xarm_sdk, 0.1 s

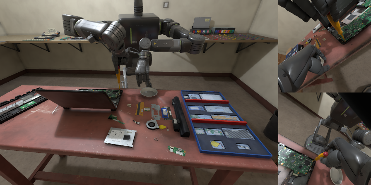R 460 -182 142, -7 -9 -99, -96 26 4, 8, tips 15 30 124, 16 60 126, 7 45 63, -10 43 56, -22 41 51. L 450 -63 43, 0 0 -100, -94 33 0, 9, tips 15 -30 125, 15 -64 126, 6 -43 75, -10 -40 66, -21 -39 60. Base. Camera 1098 -164 399, -83 12 -54, 16 99 -2
right.set_servo_cartesian([459.6, -182.2, 142.5, 177.7, -6.2, -105.0])
right.set_gripper_position(68)
right.move_thumb(15.1, 30.0, 124.4)
right.move_index(15.5, 60.4, 125.9)
right.move_middle(6.7, 45.1, 62.8)
right.move_ring(-10.0, 43.2, 55.9)
right.move_little(-22.0, 41.5, 51.3)
left.set_servo_cartesian([449.5, -62.9, 42.8, 180.0, -0.1, -109.5])
left.set_gripper_position(82)
left.move_thumb(15.3, -29.6, 124.7)
left.move_index(15.0, -64.3, 125.8)
left.move_middle(6.3, -43.4, 74.7)
left.move_ring(-9.7, -40.1, 66.4)
left.move_little(-20.8, -39.2, 59.7)
base.move(0.0, 0.0, 0.0)

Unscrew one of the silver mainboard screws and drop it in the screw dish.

right.set_servo_cartesian([458.0, -183.1, 140.9, 177.3, -6.5, -79.5])
right.set_gripper_position(0)
right.move_thumb(15.7, 40.0, 122.0)
right.move_index(16.9, 50.9, 123.1)
right.move_middle(6.6, 45.1, 63.2)
right.move_ring(-10.2, 42.5, 56.5)
right.move_little(-21.6, 41.5, 51.3)
left.set_servo_cartesian([449.6, -62.5, 42.6, 180.0, -0.1, -109.5])
left.move_thumb(15.4, -29.2, 124.3)
left.move_index(14.7, -64.2, 125.8)
left.move_middle(6.1, -43.5, 74.2)
left.move_ring(-9.8, -39.5, 65.8)
left.move_little(-21.1, -39.2, 59.0)
base.move(0.0, -0.1, 0.0)
